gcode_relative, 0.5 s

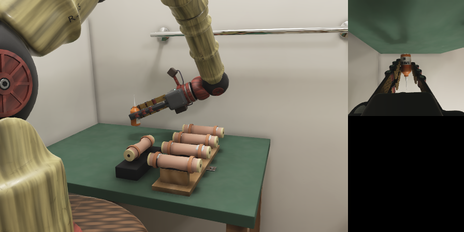R 731 -90 91, 21 90 -38, -97 23 -1, 30. Camera -233 -183 336, 97 -3 -26, -4 -100 -2

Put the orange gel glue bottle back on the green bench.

G91 G1 X3.1 Y39.7 Z-44.7 A0.3 B0.1 C4.1 S27.5
